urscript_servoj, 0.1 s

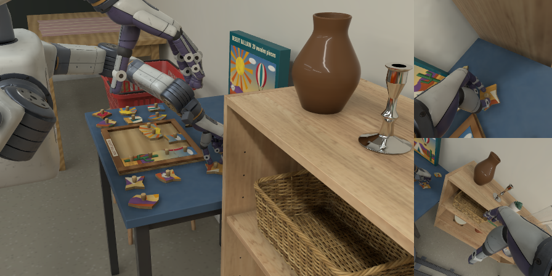R joints 52 132 -3 130 131 -75 27, 277 -333 419, 0 0 -100, 100 0 0, 96, tips 15 -12 123, 21 106 124, 4 106 125, -13 107 122, -28 104 102. L joints 74 38 -90 108 42 -66 65, 557 80 33, 0 0 -100, -97 26 0, 7, tips 15 -31 124, 15 -62 126, 6 -43 74, -10 -40 66, -21 -39 60. Torso joints 600. Camera 108 -967 624, 34 84 -42, 93 -37 0
servoj([0.8992, 2.3087, -0.0589, 2.2631, 2.2879, -1.3119, 0.4739]) # right
rq_move(0) # right
set_thumb([0.015, -0.012, 0.123]) # right
set_index([0.021, 0.106, 0.124]) # right
set_middle([0.004, 0.106, 0.125]) # right
set_ring([-0.013, 0.107, 0.122]) # right
set_little([-0.028, 0.104, 0.102]) # right
servoj([1.2917, 0.6580, -1.5717, 1.8931, 0.7248, -1.1539, 1.1370]) # left
rq_move(236) # left
set_thumb([0.015, -0.031, 0.124]) # left
set_index([0.015, -0.062, 0.126]) # left
set_middle([0.006, -0.043, 0.074]) # left
set_ring([-0.010, -0.040, 0.066]) # left
set_little([-0.021, -0.039, 0.060]) # left
set_torso([0.600])

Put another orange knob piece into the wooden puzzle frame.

servoj([0.9004, 2.3086, -0.0595, 2.2634, 2.2880, -1.3125, 0.4738]) # right
servoj([1.2774, 0.6563, -1.5761, 1.8877, 0.7074, -1.1448, 1.1417]) # left
rq_move(252) # left
set_thumb([0.015, -0.034, 0.124]) # left
set_index([0.016, -0.056, 0.126]) # left
set_middle([0.006, -0.044, 0.074]) # left
set_ring([-0.010, -0.040, 0.065]) # left
